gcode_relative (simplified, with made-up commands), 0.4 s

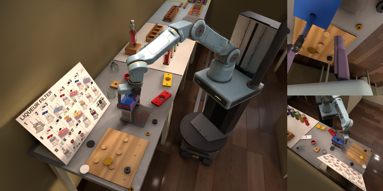R 729 39 1032, 11 -1 -99, -97 21 -11, 64. Base. Camera 1024 636 1689, -37 -62 -69, -87 50 1

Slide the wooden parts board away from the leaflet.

G91 G1 X36.4 Y38.5 Z-12.9 A-6.4 B-3.0 C34.1 S64.3
